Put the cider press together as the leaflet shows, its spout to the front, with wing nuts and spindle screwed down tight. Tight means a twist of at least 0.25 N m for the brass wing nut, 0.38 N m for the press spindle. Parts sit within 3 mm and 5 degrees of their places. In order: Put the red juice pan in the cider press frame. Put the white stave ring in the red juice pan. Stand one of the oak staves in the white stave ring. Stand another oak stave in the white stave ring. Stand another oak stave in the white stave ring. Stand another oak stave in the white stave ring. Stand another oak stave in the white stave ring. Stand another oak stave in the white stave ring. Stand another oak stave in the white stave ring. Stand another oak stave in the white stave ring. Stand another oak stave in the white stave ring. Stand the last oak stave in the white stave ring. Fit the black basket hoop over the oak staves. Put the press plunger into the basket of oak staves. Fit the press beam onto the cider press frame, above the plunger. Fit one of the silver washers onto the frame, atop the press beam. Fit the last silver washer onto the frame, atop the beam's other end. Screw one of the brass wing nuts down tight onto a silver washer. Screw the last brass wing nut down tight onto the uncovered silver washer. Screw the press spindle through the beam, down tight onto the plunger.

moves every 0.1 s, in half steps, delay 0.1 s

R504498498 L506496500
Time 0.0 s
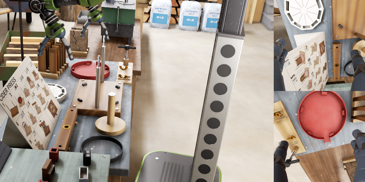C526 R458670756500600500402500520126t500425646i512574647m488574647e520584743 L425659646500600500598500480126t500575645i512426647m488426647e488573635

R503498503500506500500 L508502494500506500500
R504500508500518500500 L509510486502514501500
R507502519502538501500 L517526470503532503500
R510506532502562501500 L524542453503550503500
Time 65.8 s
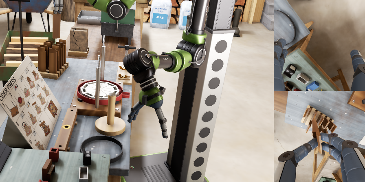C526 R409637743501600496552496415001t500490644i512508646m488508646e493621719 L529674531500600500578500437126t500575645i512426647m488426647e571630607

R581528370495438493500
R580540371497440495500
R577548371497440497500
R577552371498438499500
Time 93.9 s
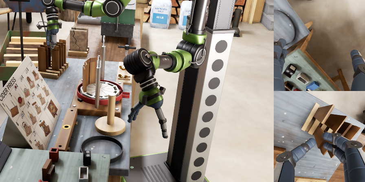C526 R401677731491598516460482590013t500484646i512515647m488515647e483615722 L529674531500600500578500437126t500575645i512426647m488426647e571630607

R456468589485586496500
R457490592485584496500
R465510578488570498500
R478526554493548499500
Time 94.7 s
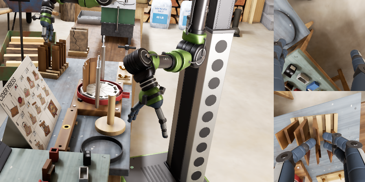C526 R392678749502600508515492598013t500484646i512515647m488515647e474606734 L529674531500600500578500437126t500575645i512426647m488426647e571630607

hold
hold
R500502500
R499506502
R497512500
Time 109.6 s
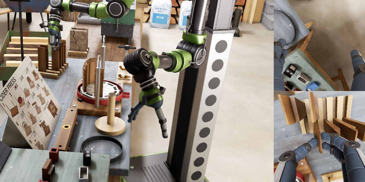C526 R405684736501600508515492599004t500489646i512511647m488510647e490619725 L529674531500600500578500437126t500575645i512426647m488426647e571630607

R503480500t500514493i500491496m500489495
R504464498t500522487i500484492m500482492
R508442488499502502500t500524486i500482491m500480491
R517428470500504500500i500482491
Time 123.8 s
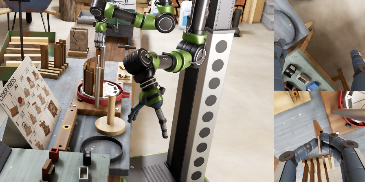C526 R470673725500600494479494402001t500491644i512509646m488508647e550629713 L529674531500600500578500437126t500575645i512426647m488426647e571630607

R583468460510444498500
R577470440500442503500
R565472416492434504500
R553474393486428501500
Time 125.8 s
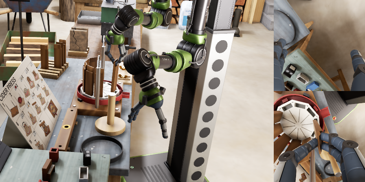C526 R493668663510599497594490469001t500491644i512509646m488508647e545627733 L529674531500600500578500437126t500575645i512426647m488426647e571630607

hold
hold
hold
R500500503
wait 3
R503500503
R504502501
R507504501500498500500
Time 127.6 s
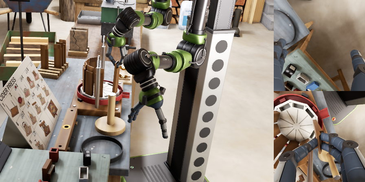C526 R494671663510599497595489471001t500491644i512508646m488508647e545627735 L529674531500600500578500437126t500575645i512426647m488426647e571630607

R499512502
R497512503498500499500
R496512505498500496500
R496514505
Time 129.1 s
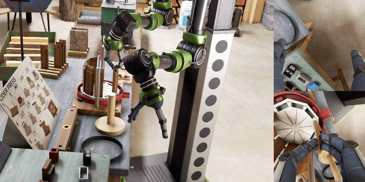C526 R492676663514599496594485471001t500490644i512508646m488508647e547627733 L529674531500600500578500437126t500575645i512426647m488426647e571630607

hold
R503498503t500515494i500486493m500485493
R503496503t500504498i500496498m500495498
R502484501t500499500i500501500m500501500
R502470501t500498500i500502500m500502500
R495456509500504503500t500497500i500503500m500503500
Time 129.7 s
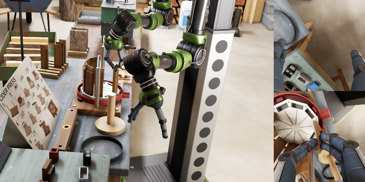C526 R493675664514599496594485471004t500488645i512510647m488510647e547627734 L529674531500600500578500437126t500575645i512426647m488426647e571630607

R485446521500508503500i500503500m500503500
R463446550502520501500i500503500m500504500
R441450579502530501500t500499500
R421464603502540501500t500498500i500502500
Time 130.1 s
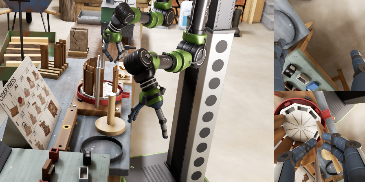C526 R487665670513599495592486462010t500486645i512513646m488514647e549627732 L529674531500600500578500437126t500575645i512426647m488426647e571630607

R409480620500548503500
R402492629502550504500
R400500630503552503500t500499501
R405504624505548504500
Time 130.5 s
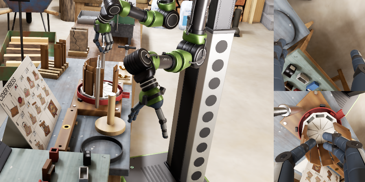C526 R472663689510599491578486439013t500484645i512515647m488514647e553628723 L529674531500600500578500437126t500575645i512426647m488426647e571630607

R411506618505546504500
R411506618505546504500
R407506623503548503500
R402506629504552501500
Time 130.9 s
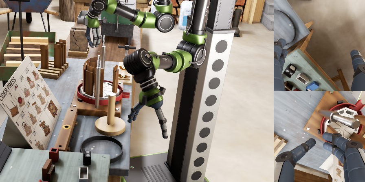C526 R458664706507599490562488423014t500484646i512515647m488514647e548629716 L529674531500600500578500437126t500575645i512426647m488426647e571630607

R399508632504552501500
R396508635506554502500
R396508635506554502500
R396508635506554502500
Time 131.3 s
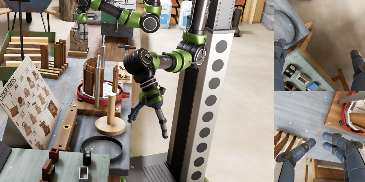C526 R439665730504599490533489406014t500484646i512515647m488515647e526630713 L529674531500600500578500437126t500575645i512426647m488426647e571630607

R396508635504552501500
R398512634504552501500
R399520632504552501500
R408536618504548501500
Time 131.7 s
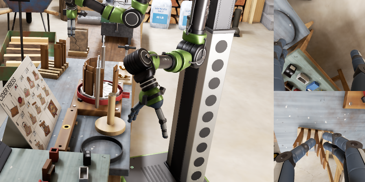C526 R422668751501600491504491401014t500484646i512515647m488515647e505626719 L529674531500600500578500437126t500575645i512426647m488426647e571630607

R422550602504540501500
R446554570504528501500
R471550541503516503500
R489534517503508503500
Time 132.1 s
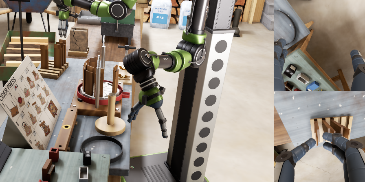C526 R411676765500600492486492401014t500484646i512515647m488515647e492619726 L529674531500600500578500437126t500575645i512426647m488426647e571630607

hold
hold
hold
hold
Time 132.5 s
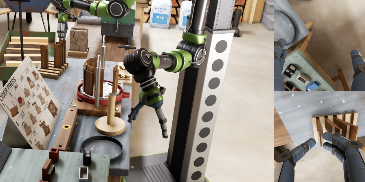C526 R411678766499600493484493402014t500484646i512515647m488515647e491619726 L529674531500600500578500437126t500575645i512426647m488426647e571630607

hold
hold
R501498498
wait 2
R500502497
R500506497
R501512496
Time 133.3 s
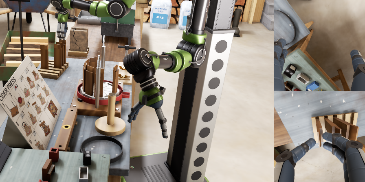C526 R411679765499600493484493402014t500484646i512515647m488515647e491619726 L529674531500600500578500437126t500575645i512426647m488426647e571630607

R501518496
R501522496
R501522498
R500516500
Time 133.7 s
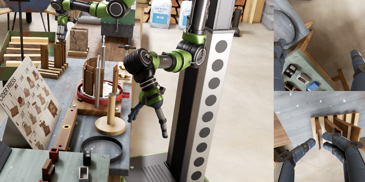C526 R410682765499600493484493401014t500484646i512515647m488515647e491619726 L529674531500600500578500437126t500575645i512426647m488426647e571630607

R502512501
hold
R503502500
hold
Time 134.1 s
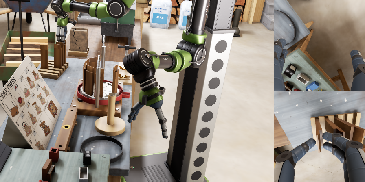C526 R410684765499600493484493401014t500484646i512515647m488515647e490619726 L529674531500600500578500437126t500575645i512426647m488426647e571630607

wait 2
R503500500498500499500t500505500i500496500m500495500
Rt500506500i500495500m500494500
Rt500506500i500495500m500494500
Rt500506500i500495500m500494500
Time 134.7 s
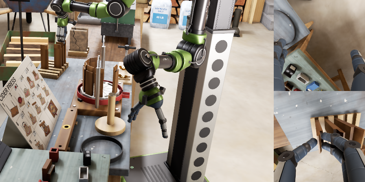C526 R410684765499600492484492402005t500488646i512511647m488510647e490619726 L529674531500600500578500437126t500575645i512426647m488426647e571630607

Rt500501499i500495500m500499499
R503494500t500506497i500496498m500494497
R503482500t500516492i500490495m500487494
R503464500t500524487i500484492m500481491
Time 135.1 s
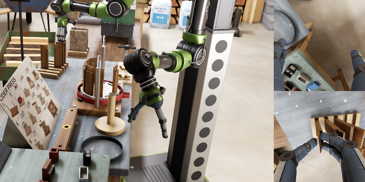C526 R410684765499600492484492402002t500490646i512509647m488509647e490619726 L529674531500600500578500437126t500575645i512426647m488426647e571630607

R514442499502496501500t500525486i500482491m500480490
R529426496503492500500
R562418482503482500500
R593418464504474498500t500523487i500481491
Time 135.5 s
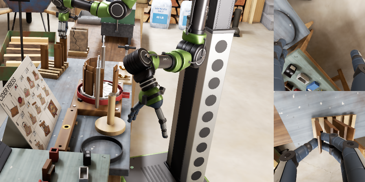C526 R414673764499600494488494401001t500491645i512509646m488509647e495621725 L529674531500600500578500437126t500575645i512426647m488426647e571630607

R617428439501464498500
R627438418498458499500
R629446403497456497500
R629452397497454495500
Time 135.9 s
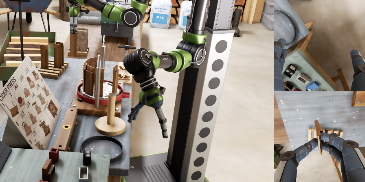C526 R433662753501600494510494401001t500491645i512509646m488509647e515628717 L529674531500600500578500437126t500575645i512426647m488426647e571630607

R627456393498454493500
R626458391501454490500
R626460391503452487500
R626464394507452485500
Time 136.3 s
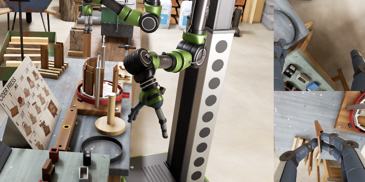C526 R454655735507600496535494406001t500491645i512509646m488509647e536630712 L529674531500600500578500437126t500575645i512426647m488426647e571630607

R628474401510450488500
R628486407511450491500
R625506411505446497500
R618524413499442502500
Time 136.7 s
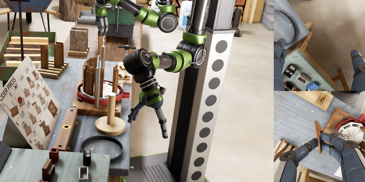C526 R475652719512599505560497420001t500491645i512509646m488509647e558627717 L529674531500600500578500437126t500575645i512426647m488426647e571630607

R607538410490436505500
R597546404486430504500
R575542399483424501500
R552536395483418499500
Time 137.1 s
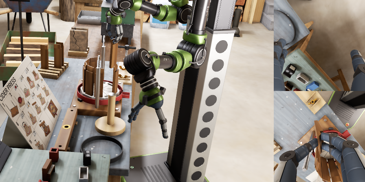C526 R490659704507600504585496448001t500491645i512509646m488509647e573618737 L530674531500600500578500437126t500575645i512426647m488426647e571630607

R528530390485410496500
R513530385488406495500
R502532389491408495500i500481490
R497534401493416496500
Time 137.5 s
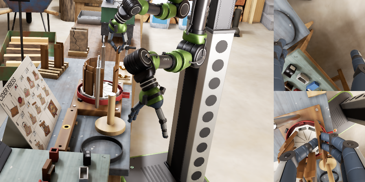C526 R494664686508600503600492497001t500491645i512509646m488509647e565619746 L529674531500600500578500437126t500575645i512426647m488426647e571630607

R495530422494434498500
R497524445494452498500
R499514467496472499500
hold
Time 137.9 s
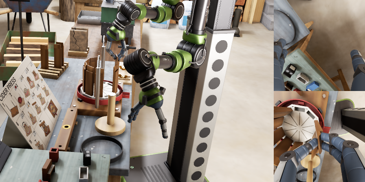C526 R493668676509600503596490526001t500491645i512509646m488509647e561621744 L529674531500600500578500437126t500575645i512426647m488426647e571630607

hold
hold
hold
hold
R502500501
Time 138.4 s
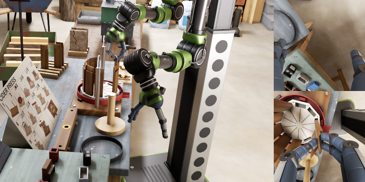C526 R493668674509600503595491530001t500491645i512509646m488509647e560621743 L529674531500600500578500437126t500575645i512426647m488426647e571630607

hold
R503502503
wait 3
Rt500522488i500480490m500479490
R502502504500498500500
R503506505
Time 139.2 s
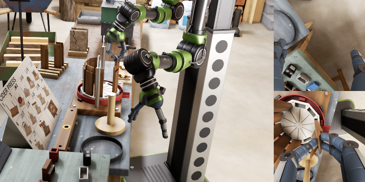C526 R493669675509600503595491530001t500491645i512509646m488509647e560621744 L529674531500600500578500437126t500575645i512426647m488426647e571630607

R504508508500496500500
R505506507
R503506505
R502506504
